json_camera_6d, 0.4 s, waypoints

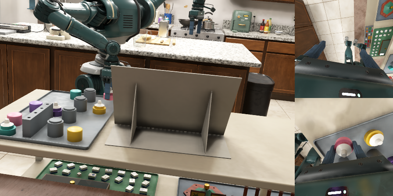R -166 -14 1497, -9 95 29, -23 26 -94, 53. L 272 -377 1934, -8 95 29, -47 22 -86, 110. Base. Camera 494, 8 -95 -29
{"right": {"position": [-0.166, -0.014, 1.497], "rotation": [0.970, 0.147, -0.194, -0.227, 0.263, -0.938], "gripper": 0.053}, "left": {"position": [0.272, -0.377, 1.934], "rotation": [0.880, 0.206, -0.428, -0.468, 0.221, -0.855], "gripper": 0.110}, "base": [0.000, 0.000, 0.000]}

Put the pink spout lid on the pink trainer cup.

{"right": {"position": [-0.136, -0.089, 1.475], "rotation": [0.989, 0.119, -0.091, -0.121, 0.280, -0.952], "gripper": 0.043}, "left": {"position": [0.272, -0.377, 1.935], "rotation": [0.880, 0.206, -0.428, -0.468, 0.221, -0.855], "gripper": 0.110}, "base": [0.000, 0.000, 0.000]}
